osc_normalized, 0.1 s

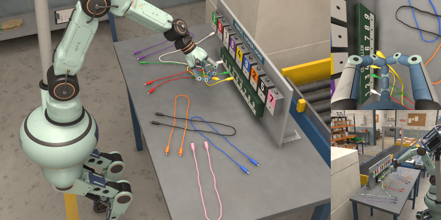R 555 -106 996, 47 -42 -78, -65 43 -62, 2, tips 0 -8 129, 8 2 133, -9 3 132. Base. Camera 71 -1322 2088, 16 70 -70, 96 -28 -6

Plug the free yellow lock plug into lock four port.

[0.052, 0.019, 0.045, -0.100, 0.006, 0.187, 1.00, 0.000, 0.008, -0.006, -0.006, -0.003, -0.006, 0.007, -0.004, -0.005, 0.000, 0.000, 0.000]
